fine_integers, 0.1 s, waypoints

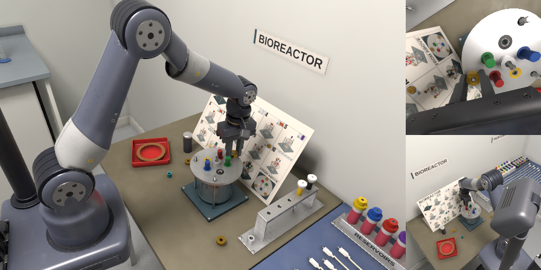R 537 52 154, -1 0 -100, -100 0 1, 25. Base. Camera 132 -557 772, 35 72 -60, 91 -42 2
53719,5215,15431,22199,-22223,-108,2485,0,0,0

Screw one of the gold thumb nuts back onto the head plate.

53700,5304,15563,10453,-29578,-71,0,31,18,1
